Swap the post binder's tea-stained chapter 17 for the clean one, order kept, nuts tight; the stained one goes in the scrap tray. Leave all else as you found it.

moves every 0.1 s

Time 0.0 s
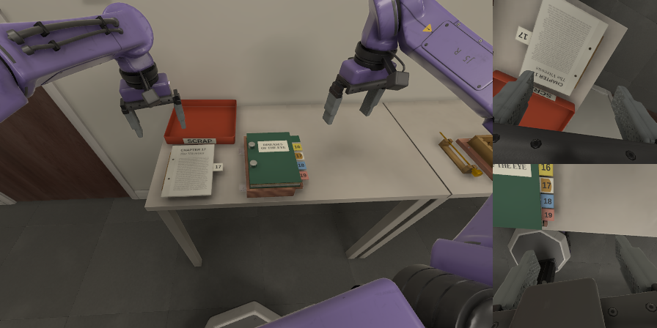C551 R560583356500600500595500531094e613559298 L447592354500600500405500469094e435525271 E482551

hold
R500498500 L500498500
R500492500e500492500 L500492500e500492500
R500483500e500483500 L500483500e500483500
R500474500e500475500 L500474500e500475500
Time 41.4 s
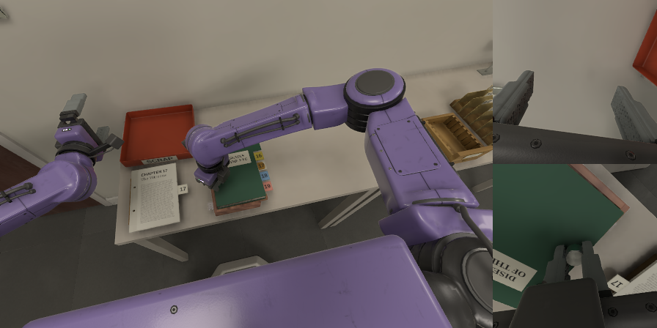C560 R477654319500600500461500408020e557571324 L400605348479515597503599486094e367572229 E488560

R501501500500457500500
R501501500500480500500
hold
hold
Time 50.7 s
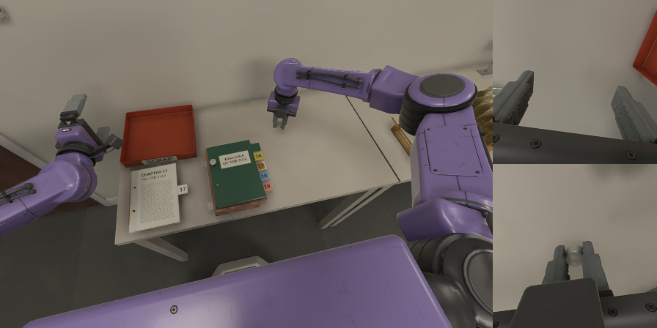C560 R529653378500600499404500527020e582571320 L400605348479515597503599486094e366572229 E488560

R508547513501542500500
R504538507501539500500
R501525503501531500500e490512502
R500515501501523500500e495509501
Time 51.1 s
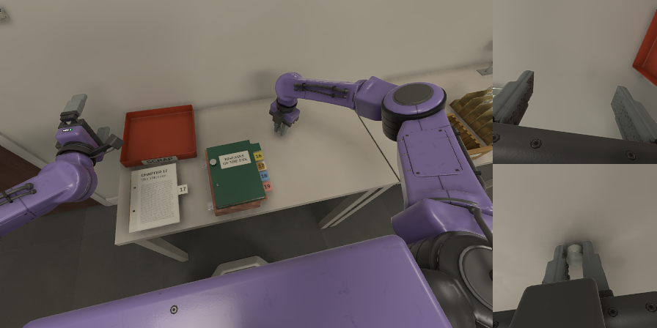C560 R532669382500600500429500571020e577577322 L400605348479515597503599485094e367572229 E488560

R499507500501513500500
R500503499500506500500
hold
hold
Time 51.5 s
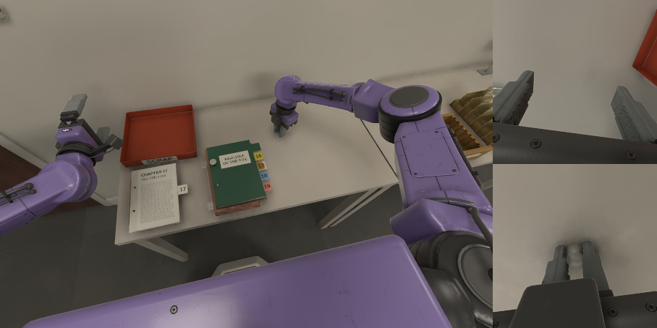C560 R532670382500600500438500578020e577578322 L400605348479515597503599486094e367572229 E488560

R500501500
hold
hold
R500501500500500500514
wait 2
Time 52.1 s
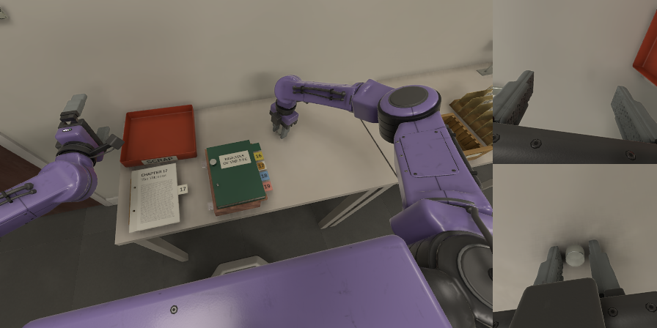C560 R532670382500600500438500578034e577578322 L400605348479515597503599486094e367572229 E488560

hold
R500499500500504500500
R500495500500510500500
R500486500500524500500
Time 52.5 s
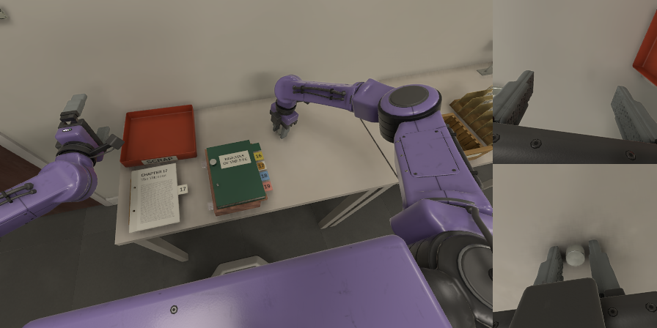C560 R532670382500600500442500582034e577577322 L400605348479515597503599485094e367572229 E488560

R500473500500540500500
R499461499500554500500
R498451498500563500500e509465497
R491451494500566500500
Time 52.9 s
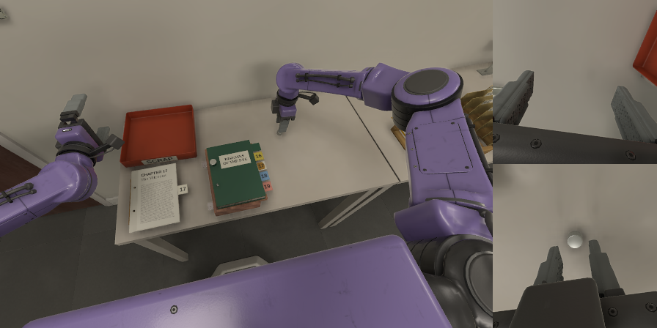C560 R532657382500600500497500600034e578569322 L400605348479515597503599486094e367572229 E488560

R480457486500568500500
R467469476499568500500
R453481466499568500500e479468500
R444491458499569500500e470471501
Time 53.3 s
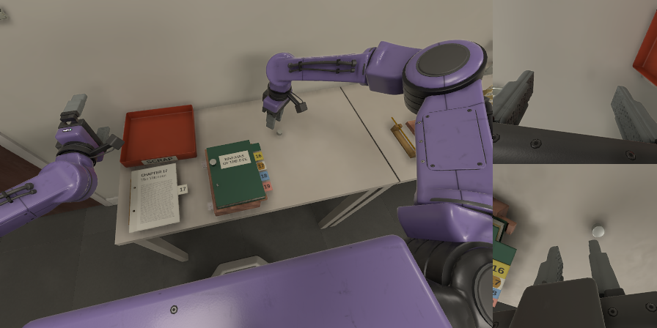C560 R521648374500600500566500575034e576557321 L400605348479515597503599486094e366572229 E488560

R438496454499570500500e461471500
R437497453500570500500e453470498
R437497453500570501500e448470495
R437497453500569500500e444473491
